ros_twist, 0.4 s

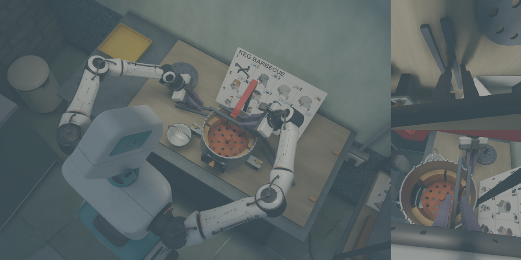R 555 -149 275, -9 57 -82, 99 15 0, 22. L 591 103 34, 23 -52 -82, 91 40 0, 22. Base. Camera -79 -371 1683, 31 23 -92, 65 -76 3

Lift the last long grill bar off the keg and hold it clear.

right_twist: {linear: {x: 0.000, y: 0.013, z: -0.020}, angular: {x: 0.00, y: 0.00, z: 0.00}}
right_gripper: {position: 0.022}
left_twist: {linear: {x: 0.000, y: 0.000, z: 0.000}, angular: {x: 0.00, y: 0.00, z: 0.00}}
left_gripper: {position: 0.027}
cmd_vel: {linear: {x: 0.000, y: 0.000}, angular: {z: 0.000}}
